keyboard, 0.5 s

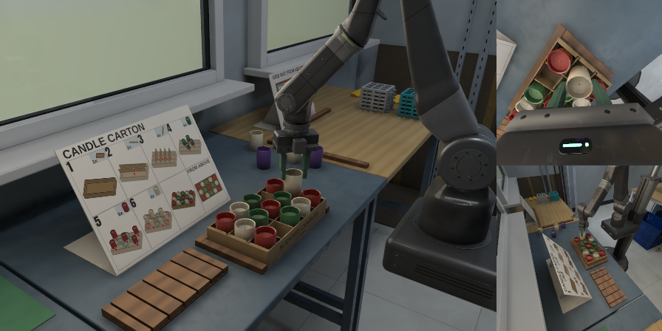R 126 511 1067, -1 100 0, 98 1 18, 48. Base. Camera 625, 0 41 91, 100 -1 0

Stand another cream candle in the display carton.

> f41 x8
